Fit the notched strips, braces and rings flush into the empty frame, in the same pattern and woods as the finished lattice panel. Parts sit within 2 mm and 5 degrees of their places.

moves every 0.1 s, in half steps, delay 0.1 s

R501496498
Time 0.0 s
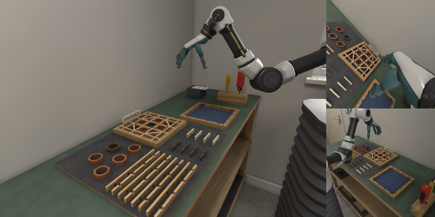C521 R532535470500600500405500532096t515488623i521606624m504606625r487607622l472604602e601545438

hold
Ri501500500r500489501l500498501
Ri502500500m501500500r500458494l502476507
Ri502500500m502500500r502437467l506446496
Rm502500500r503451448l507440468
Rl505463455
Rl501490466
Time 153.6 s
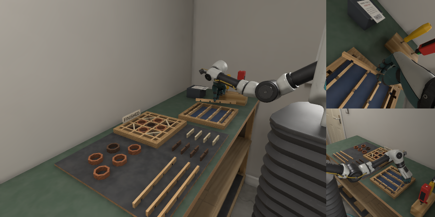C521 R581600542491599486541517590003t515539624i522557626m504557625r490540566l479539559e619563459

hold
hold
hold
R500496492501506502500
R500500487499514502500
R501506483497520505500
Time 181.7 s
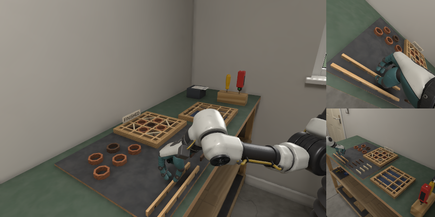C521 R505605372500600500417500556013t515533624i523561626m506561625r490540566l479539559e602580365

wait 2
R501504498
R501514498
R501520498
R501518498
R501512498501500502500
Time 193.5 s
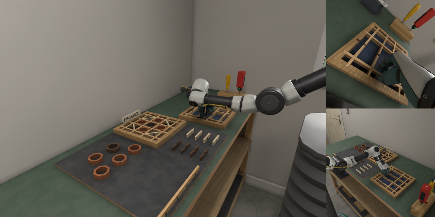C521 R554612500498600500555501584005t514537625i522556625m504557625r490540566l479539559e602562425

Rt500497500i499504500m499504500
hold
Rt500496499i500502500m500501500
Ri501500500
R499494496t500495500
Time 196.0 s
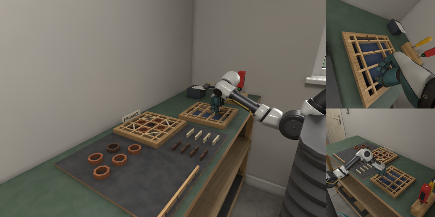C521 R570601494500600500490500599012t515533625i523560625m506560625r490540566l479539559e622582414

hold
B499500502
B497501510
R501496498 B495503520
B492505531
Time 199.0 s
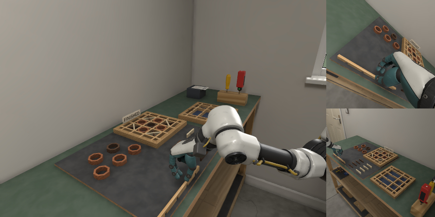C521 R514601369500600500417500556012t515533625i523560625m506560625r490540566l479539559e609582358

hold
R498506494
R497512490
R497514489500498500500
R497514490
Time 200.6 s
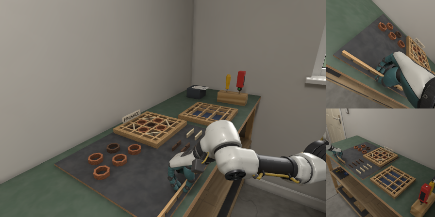C521 R513611367500600500417500556012t515533625i523560625m506560625r490540566l479539559e610583358

R501498498
hold
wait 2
Rt501508499i498497500m499497500
hold
Ri498497500m499497500
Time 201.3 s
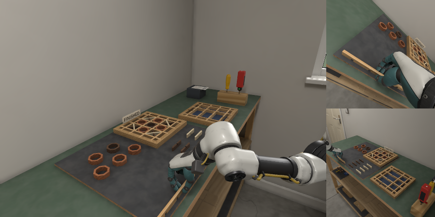C521 R513611367500600500417500556007t515537624i522559625m505559625r490540566l479539559e611583358

Rt500506499i499497500m499497500
Rt500508498m499496499
Rt501511497i500496499m499495498
Rt500511496i500495498m499494497
Ri500495499m500494497
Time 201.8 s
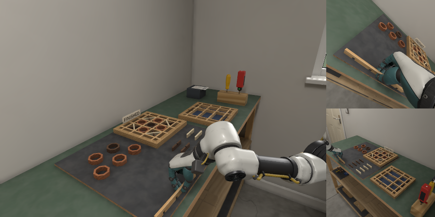C521 R513611367500600500417500556004t515540625i521559626m503558626r490540566l479539559e610583358

hold
hold
R502482501500502500500
R500466506498506501500
R494456516498514499500
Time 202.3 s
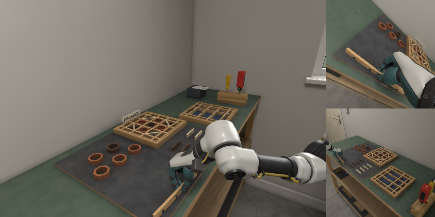C521 R513609368500600500417500556003t515540624i521559627m503557625r490540566l479539559e610583358

R490460528496522495500
R486464538494528494500
R486470542492532494500
R486480542493532496500
R487490539493530496500
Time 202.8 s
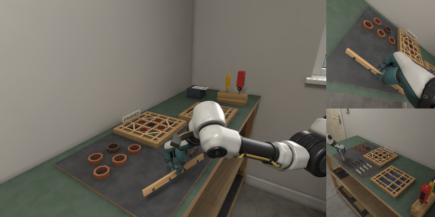C521 R509601376504600494433507574003t515540624i521559627m503557625r490540566l479539559e601578362

R491496532494524495500
R492496523496518499500
R497496511498510501500
hold
hold
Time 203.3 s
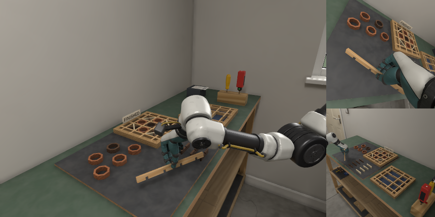C521 R506600383504599489446512583003t515540624i521559627m503557625r490540566l479539559e595574367

hold
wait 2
B501498494
B504495482
B506492470
B508489459
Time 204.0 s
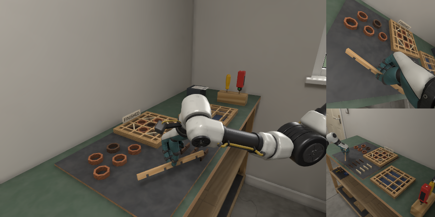C521 R507600386504599489448511585003t515540624i521559627m503557625r490540566l479539559e595574370

B510486449
B512483440
B513481433
B514480428
B514479426
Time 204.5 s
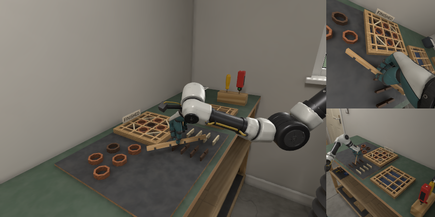C521 R514600424502599489466511593003t515540624i521559627m503557625r490540566l479539559e597574390

B514479424
B514479426
R503496497500500500500 B513480429
B512482434
B511484443
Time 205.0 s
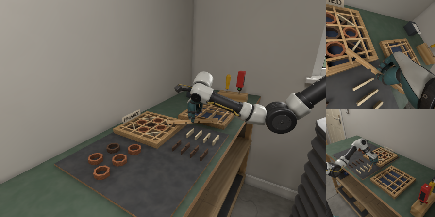C521 R538601472498599488494512599003t515540624i521559627m503557625r490540566l479539559e607574415

R500494494 B510486451
B508490462
B505493473
B503496485
hold
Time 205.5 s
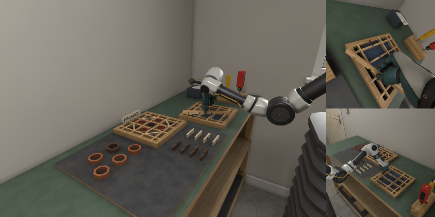C521 R558601497496599489511512599003t515540624i521559627m503557625r490540566l479539559e616574429

hold
hold
hold
hold
R504498507500506500500
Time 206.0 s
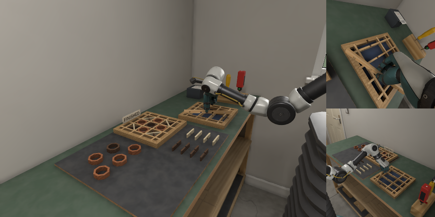C521 R559600498496599489512512599003t515540624i521559627m503557625r490540566l479539559e617574430

R507496515499512502500
R511496524499520502500
R514496531499524502500
R515496535499528504500
R516500539499530504500
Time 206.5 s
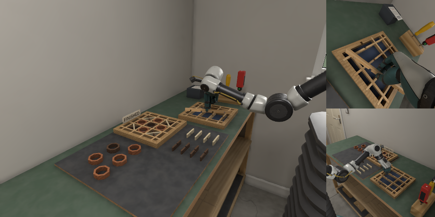C521 R560601503494599488524513596003t515540624i521559627m503557625r490540566l479539559e616572434

R515506535499528504500
R513514529499524504500
R510518520501516502500
R507518510501510502500
R503510503
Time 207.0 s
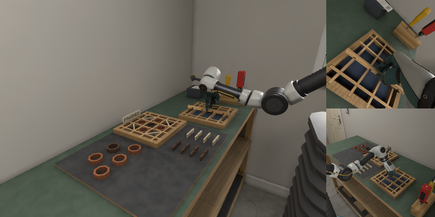C521 R563604512488599489544515588003t515540624i521559627m503557625r490540566l479539559e616568440

R502502499500502500500
hold
hold
R501494496504500499500
R500494494507500496500
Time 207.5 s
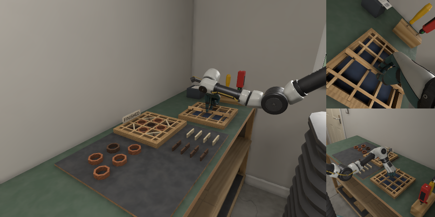C521 R563606513487599490546515587003t515540624i521559627m503557625r490540566l479539559e616568440

R500498494
R499504496
R499506498
R499504498
R499500498
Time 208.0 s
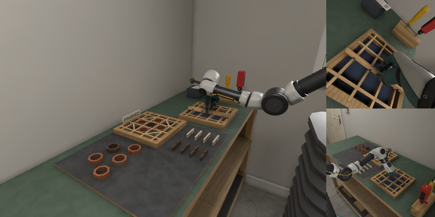C521 R563607513489599493547512588003t515540624i521559627m503557625r490540566l479539559e615568439

R498498499
hold
R498496501
R500498500
R502496499
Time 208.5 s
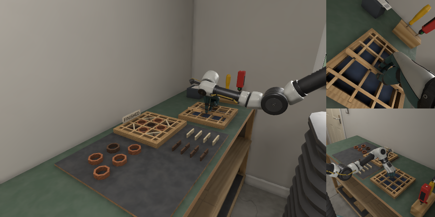C521 R563608513489599492547512588003t515540624i521559627m503557625r490540566l479539559e615568439

R501498498504500499500
R501498498509500495500
R500498494515500489500
R497498490521500485500
R497500490523500485500
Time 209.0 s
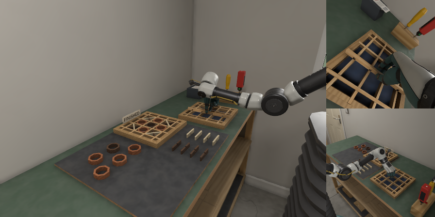C521 R563608513492600498547505588003t515539624i521559627m503557625r490540566l479539559e614568437

R495502491521500485500
R498500492512500490500
hold
hold
R501500498502500499500
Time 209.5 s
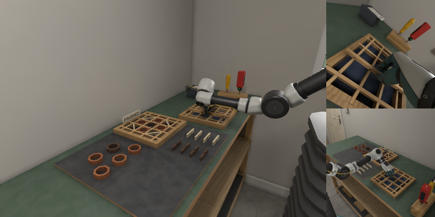C521 R562609512502599512547488588003t515540624i521559627m503557625r490540566l479539559e612569433

R499502498503498497500
R501502496503498497500
R501500496502500499500
R501502496
R501504498
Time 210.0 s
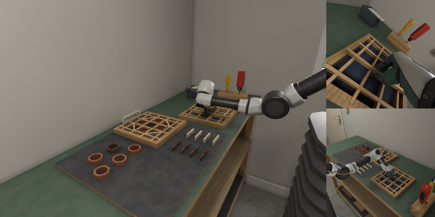C521 R562610512503599514546486588003t515540624i521559627m503557625r490540566l479539559e612569433

R501504498
R501504498
hold
hold
hold
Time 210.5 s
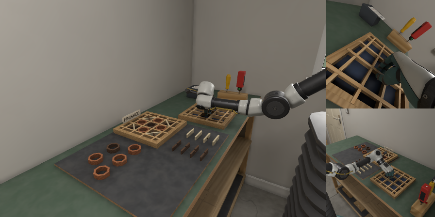C521 R562612512503599514546486588003t515540624i521559627m503557625r490540566l479539559e612569433

Rt499501500i500497499m501500500
Rt500499500i500499500m500499500
Rt500498500i500502500m499502500
Rt500497500i499505500m499504500
hold
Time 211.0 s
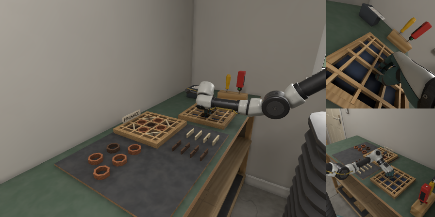C521 R562612512503599514546486588007t515537625i521560627m503558626r490540566l479539559e612569433

Rt500497500i500503500m501501500
Ri502499500m502499500
R499494498i502498499m502499500
R501490498t500499500i502498499m502500500
R501484498i501498499
